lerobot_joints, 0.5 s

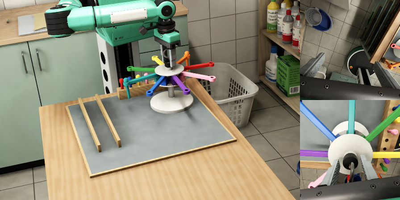R joints 102 26 -93 101 -80 89 -19, 553 -54 1049, 0 1 -100, -100 -7 0, 47. L joints 131 52 -109 91 -65 104 -142, 569 348 1238, 0 0 -100, 0 -100 0, 110. Torso joints 624. Base. Camera 2109 -819 1794, -81 35 -46, 44 89 -9
{"right_j1.pos": 101.5, "right_j2.pos": 26.0, "right_j3.pos": -93.2, "right_j4.pos": 101.0, "right_j5.pos": -79.6, "right_j6.pos": 89.5, "right_j7.pos": -19.4, "right_grip.pos": 42, "left_j1.pos": 131.2, "left_j2.pos": 52.0, "left_j3.pos": -108.7, "left_j4.pos": 91.1, "left_j5.pos": -65.1, "left_j6.pos": 103.9, "left_j7.pos": -141.9, "left_grip.pos": 100, "t1.pos": 624.5, "forward.pos": 0.0, "left.pos": 0.0, "turn_left.pos": 0.0}

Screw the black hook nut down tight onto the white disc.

{"right_j1.pos": 101.5, "right_j2.pos": 26.0, "right_j3.pos": -93.1, "right_j4.pos": 100.9, "right_j5.pos": -79.6, "right_j6.pos": 89.7, "right_j7.pos": -21.2, "right_grip.pos": 6, "left_j1.pos": 131.1, "left_j2.pos": 52.0, "left_j3.pos": -108.7, "left_j4.pos": 91.1, "left_j5.pos": -65.1, "left_j6.pos": 103.8, "left_j7.pos": -141.9, "left_grip.pos": 100, "t1.pos": 624.5, "forward.pos": 0.1, "left.pos": -0.1, "turn_left.pos": 0.0}
